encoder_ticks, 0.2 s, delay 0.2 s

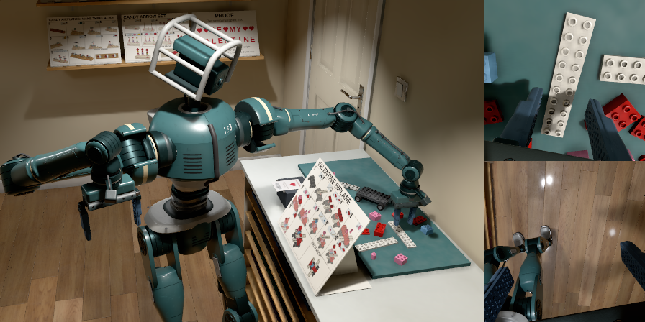R joints 131 80 -99 114 -70 115 -141, 330 -380 417, 0 0 -100, -2 -100 0, 110. L joints 83 81 -119 58 110 -60 -48, 342 668 72, 0 0 -100, -35 -94 0, 45. Torso joints 468. Base. Camera 1366 -686 1136, -75 48 -46, 53 85 1
3537,2957,926,3342,1257,3362,444,110,2997,2965,695,2712,3298,1368,1506,45,468,0,0,2048

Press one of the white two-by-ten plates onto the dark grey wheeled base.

3537,2958,926,3343,1257,3362,444,110,2919,2917,695,2655,3368,1420,1471,45,468,0,0,2048
